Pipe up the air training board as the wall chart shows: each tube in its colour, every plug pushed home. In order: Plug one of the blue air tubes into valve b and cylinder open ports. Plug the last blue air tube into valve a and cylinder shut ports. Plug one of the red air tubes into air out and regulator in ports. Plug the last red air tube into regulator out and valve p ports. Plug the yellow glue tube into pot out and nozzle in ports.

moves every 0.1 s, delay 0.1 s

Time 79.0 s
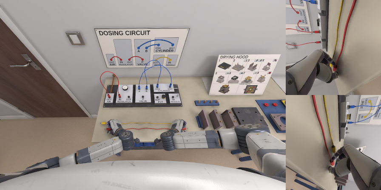C555 R564685315574567502498500600008t514531625i515565626m506543574r490540566l479539559e600610280 L447685314425567500500500400010t514471624i515434626m507456574r490459566l479461560e412627253 E500555

Rt501505500i501492500 Lt501497501i501506500
Rt500505500i501492499 Li501507500
Rt500505500i501490499 Lt500496500i501508499
Rt500503499i501492498 Lt500494499i501508499
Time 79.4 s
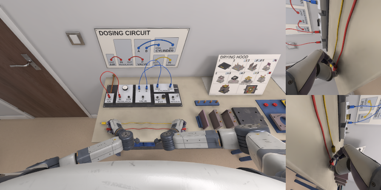C555 R564685315574567502498500600003t515534625i515561627m506543574r490540566l479539559e600610280 L447685315425567500500500400006t515469625i515438626m507456574r490459566l479461560e412627253 E500555

Rt501507497i502489496m500500498r500500498l500501499 Lt500494499i501508499
Rt502512495i503485494m500500497r500500497l501500497 Lt501497499i501506498
Rt502513495m500500497r500500497l501500497 Lt501493497i502510496m500500498r500500498l500499498
Rt502513496i502487496m500500497r500500497l501500497 Lt502488496i503514495m500500497r500500497l501500497
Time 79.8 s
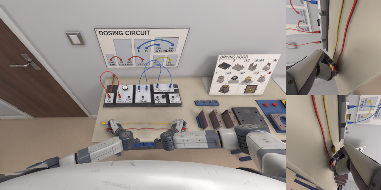C555 R564685315574567502498500600002t515535624i516559626m506544572r490540563l479539557e600610280 L447685315425567500500500400003t515467624i516441626m507456573r490459566l478461559e412627253 E500555

Rt502511497m500500497r500500497 Lm500500497r500500497l501499497
Rm500500497r500500497l500500498 Lt501489497i502513496m500500497r500500497l501499497
Lm500500497r500500497
Rt501512496m500500497r500500497l500500498 Lm500500497r500500497l500500498
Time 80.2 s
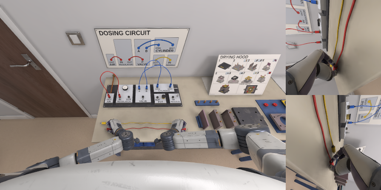C555 R564685315574567502498500600002t515534624i516559626m506544568r490540560l479539554e600610280 L447685315425567500500501400002t515466624i516441626m507456570r490459562l479460556e412627253 E500555

hold
Rm500500497r500501498l500501498 Lm500500497r500500497l500500498
L500501499
R500498500m500500497r499501499l500501499 L500498499m500500497r500499497l500499498
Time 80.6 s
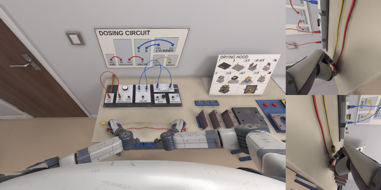C555 R564685315574567502498500600002t515535624i516559626m507544565r491541558l479540552e600610280 L447685315425567500500500400002t515466624i516441626m507456566r490460558l479460553e412627253 E500555

R500493500 L500494500500500499500
R499486502500501503500t502510497i502488496m500501498r499501499l500501499 L500487502501498497500t501490497i502510496m500499498l500499499
R499481502501501506500t501506499i501492498m500501500 L500481502503497495500t501494499i501507498r499498499
R498478503501501509500t501505499i501493498m500500502r500501500l500500501 L500478503505496492500t501495499i501506498m500500501r499499501l500500501e490495500
